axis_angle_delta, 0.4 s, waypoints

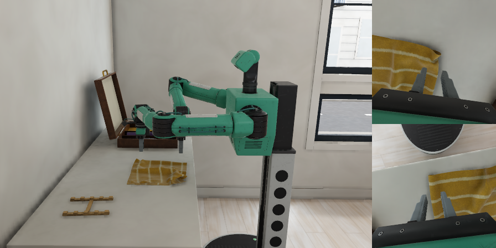R 399 -60 87, 0 0 -100, 0 100 0, 30. L 615 -59 95, 1 -1 -100, 1 -100 1, 32. Base. Camera 405 1667 686, -2 -97 -25, -100 1 2

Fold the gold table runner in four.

right position: 0.8 0.8 -6.4; rotation: 0.64 -0.77 0.02 0.7
left position: -0.6 0.4 -7.3; rotation: 0.08 0.11 -0.99 0.5
base: 0.0 0.0 0.0
